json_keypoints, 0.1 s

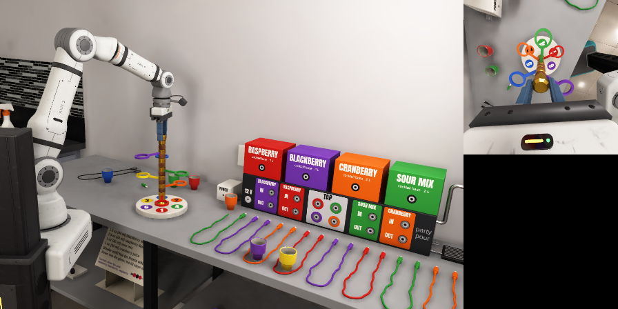R 444 -319 1165, 0 0 -100, -98 22 0, 33. Base. Camera -1110 -522 1518, 97 -5 -26, -4 -100 5
{"arm": {"points": [443.8, -318.6, 1284.8, 470.1, -324.6, 1165.0, 418.7, -313.0, 1164.7]}, "base": [0.0, 0.0, 0.000]}

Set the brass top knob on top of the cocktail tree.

{"arm": {"points": [443.4, -317.1, 1283.8, 451.6, -323.8, 1163.8, 436.0, -311.3, 1163.7]}, "base": [-0.1, 0.0, 0.000]}
